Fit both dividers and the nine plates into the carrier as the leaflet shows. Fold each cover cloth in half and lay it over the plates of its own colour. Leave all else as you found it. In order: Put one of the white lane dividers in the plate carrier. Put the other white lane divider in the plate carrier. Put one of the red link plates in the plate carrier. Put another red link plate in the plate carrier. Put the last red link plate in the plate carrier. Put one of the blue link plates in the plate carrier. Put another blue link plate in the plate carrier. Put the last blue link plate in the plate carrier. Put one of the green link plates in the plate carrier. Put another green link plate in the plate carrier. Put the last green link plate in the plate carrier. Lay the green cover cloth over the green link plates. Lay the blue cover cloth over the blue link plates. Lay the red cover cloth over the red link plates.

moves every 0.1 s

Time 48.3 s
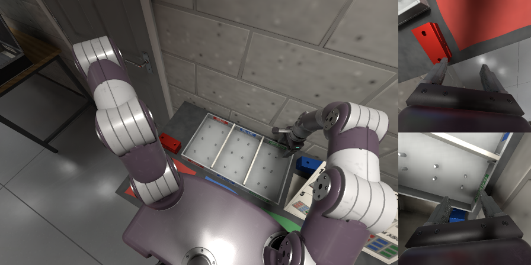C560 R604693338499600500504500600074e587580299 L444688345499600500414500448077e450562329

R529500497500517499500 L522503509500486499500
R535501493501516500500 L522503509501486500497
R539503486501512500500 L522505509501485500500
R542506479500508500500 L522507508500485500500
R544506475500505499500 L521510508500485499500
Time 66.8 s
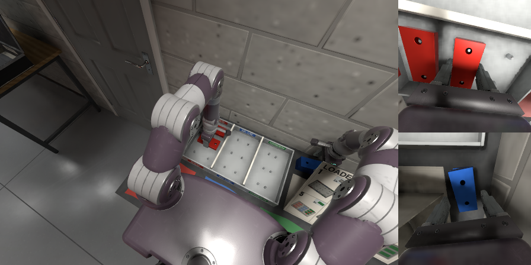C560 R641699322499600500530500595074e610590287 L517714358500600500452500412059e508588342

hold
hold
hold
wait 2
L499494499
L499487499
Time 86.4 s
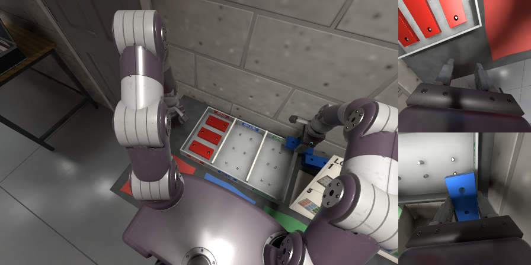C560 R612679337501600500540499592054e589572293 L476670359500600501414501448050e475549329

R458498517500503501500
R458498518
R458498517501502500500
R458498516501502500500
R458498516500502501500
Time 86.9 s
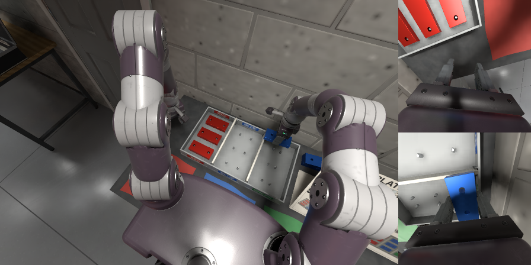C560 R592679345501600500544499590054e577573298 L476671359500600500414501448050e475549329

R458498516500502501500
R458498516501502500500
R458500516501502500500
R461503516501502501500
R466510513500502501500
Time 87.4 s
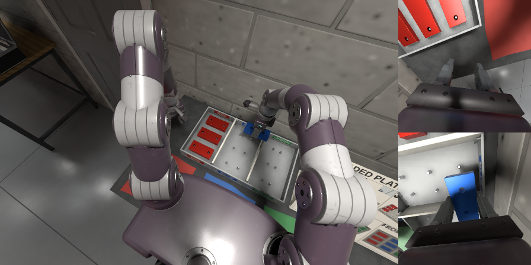C560 R568680355501600500548500588054e564576303 L476671359500600501414501448050e476549329

R479519507
R492524502
R499522500
R501515499
R500507498
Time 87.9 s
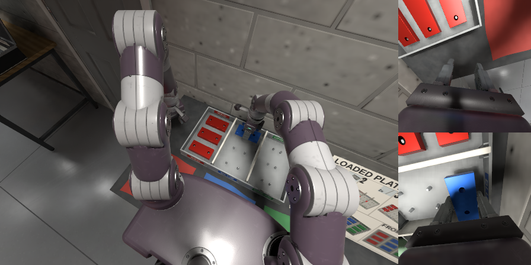C560 R562691357500600500548500588054e561586306 L476671359500600500414501448050e475549329

R500501499
hold
R501498499
hold
hold
R501498498
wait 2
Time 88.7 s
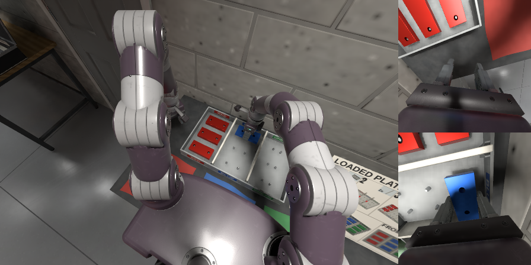C560 R563692357500600500548500588054e561586307 L476671359501600500414501448050e476549329

hold
R500499499
R499501499
R499502499
R499503499
R499503499
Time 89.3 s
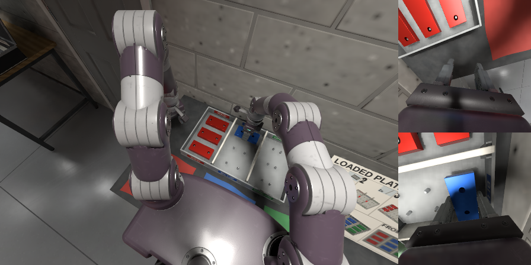C560 R562693357500600500548500588054e561587307 L476671359501600500414501448050e476549329

R500503498
R500503498
R501504498
R501504499500501500500
R501504499
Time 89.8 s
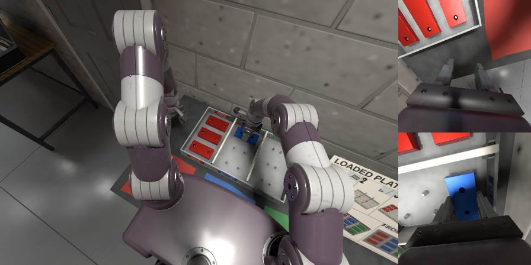C560 R562696357500600500549500587054e561590307 L476671359501600500414501448050e476549329

R501503498
R501503498
R501503498
R501504498
R501504498
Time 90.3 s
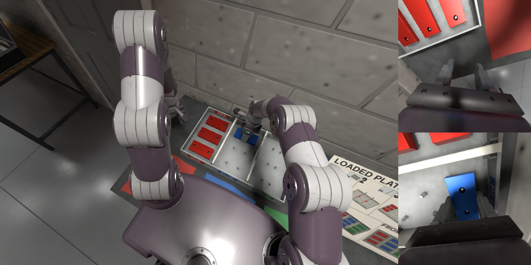C560 R562698358500600500549500587054e561591308 L477671359501600501414501448050e476549329

R501498499
hold
hold
hold
hold
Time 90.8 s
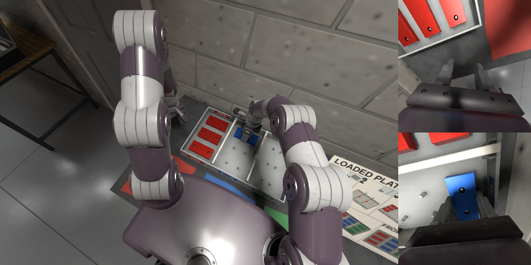C560 R562698358500600500549500587054e561591308 L476671359501600500414501448050e476549329

hold
R500499498500500500515
R500499498500500500509
hold
hold
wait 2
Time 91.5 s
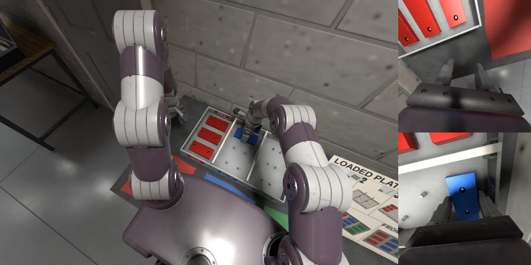C560 R562698358500600500549500587063e561591308 L476671359501600500414501448050e476549329

R501495498
R501489498
R501483499
R500478499
R501472499
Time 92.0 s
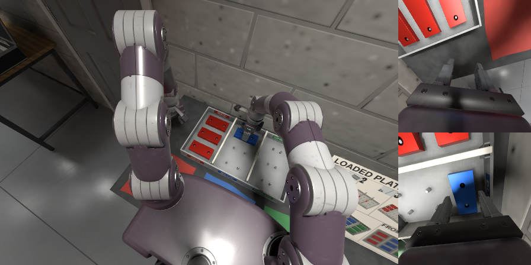C560 R562690357500600500549500587063e561586307 L476671359501600500414501448050e476549329

R504469498500500500503
R515475493500499500500
R528484488500498500500
R538493484500498500500
R542498482499498500503
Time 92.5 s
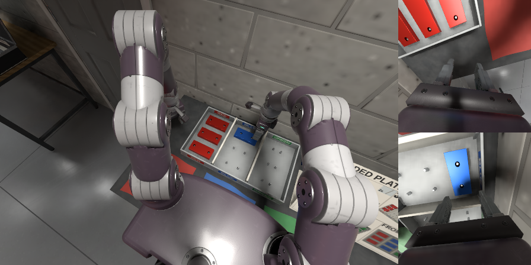C560 R575681353500600501547499588069e567576302 L476671359501600500414501448050e476549329

R543500481499498500500
R542499482500498500500
R542499482500498500500
R542499482500497499504
R542500481500497499500
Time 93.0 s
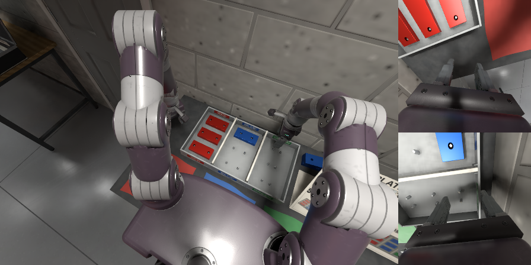C560 R597681344500600501543500590073e580574298 L476671359501600500414501448050e475549329

R542500481500497500500
R542499481
R542499481499497499500
R541499480499497499500
R541500479500497499500
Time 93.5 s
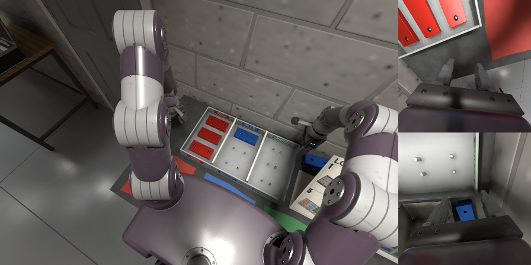C560 R618681334499600500538500592073e593575292 L476671359501600500414501448050e475549329

R541500479500497499500
R540499479500496499500
R539501479500496499500
R535505480500497500500
R525511486500498500500
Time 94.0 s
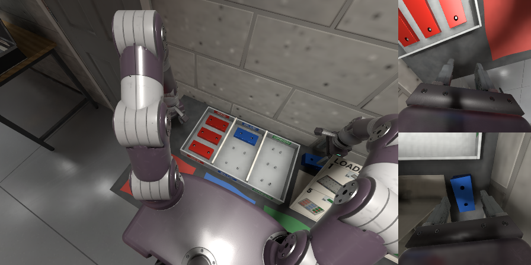C560 R638683324499600501532500595073e604577286 L476670359501600501414501448050e475549329

R514517492
R506521497500499499500
R501521499
R499518499500500499500
R499515499
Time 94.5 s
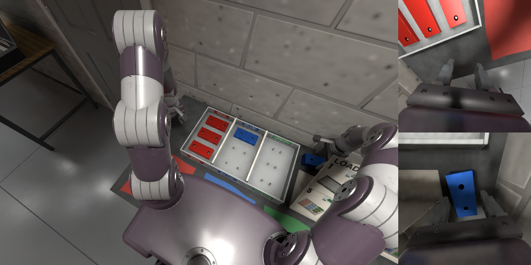C560 R641694323500600500531500595073e608586286 L476670359500600501414501448050e475549329

R499511499
R499508499
hold
hold
hold
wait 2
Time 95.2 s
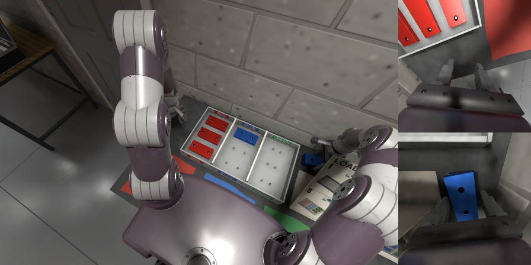C560 R641697323500600500531500595073e609589287 L476670359500600501414501448050e475549329

hold
R499499500
hold
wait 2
R499499499500500500460
R499499499500500500460
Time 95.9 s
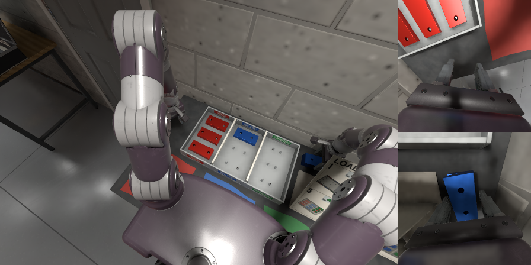C560 R640697323500600500531500595054e608589287 L476670359500600501414501448050e475549329

R500499500500500500460
R500500499500500500490
R500500499500500500490
R500499499500500500490
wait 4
R499495499
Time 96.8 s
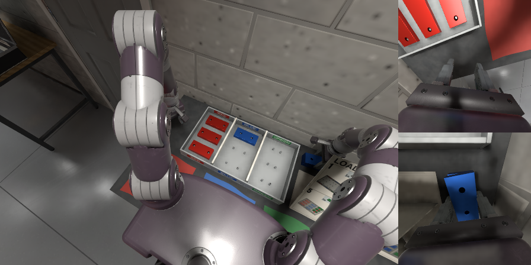C560 R640697323500600500531500595054e609589287 L476670359500600501414501448050e475549329

R499489499
R500482500
R500476499
R499470499
R496467501
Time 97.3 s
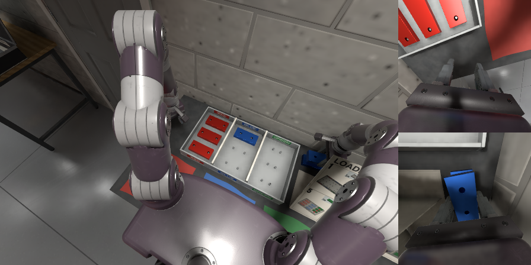C560 R640687323500600500531500595054e607581286 L476670359500600500414501448050e475549329

R485472506500501500500
R472481511500503500500
R463490516500504500500
R459495517500504500500
R458497516500503501500
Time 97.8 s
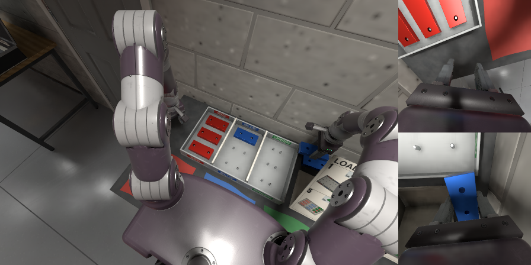C560 R626679329501600500536500593054e597573288 L476670359500600500414501448050e475549329

R457498515500503501500
R456498513500503500500
R455498510500503500500
R455497508500503501500
R455498506500503501500
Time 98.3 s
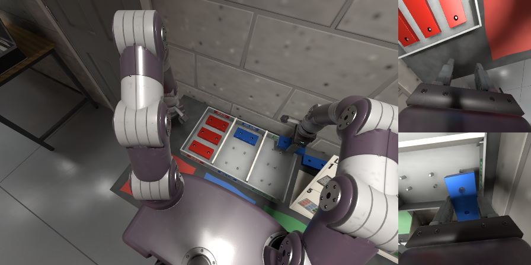C560 R603679336500600500541500591054e585570293 L476671359500600500414501448050e475549329

R455499503
R455499502501502500500
R455498501501502501500
R455498500500502501500
R455498500500502501500
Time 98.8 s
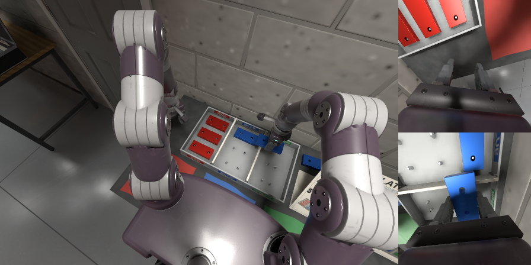C560 R579679338500600500545500589054e571567295 L476671359500600500414501448050e475549329

R455498500500502500500
R455498501500502500500
R455499501500502501500
R461503500500502501500
R469508500
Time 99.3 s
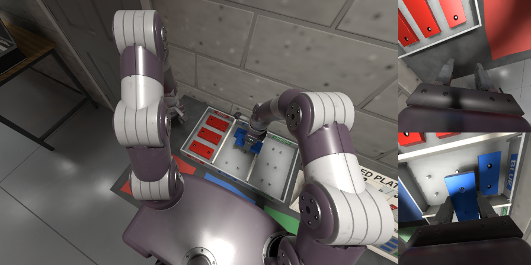C560 R557680338501600500548500588054e558567296 L476671359501600500414501448050e476549329

R482515500
R493519499
R499518499
R500514499
R500510498
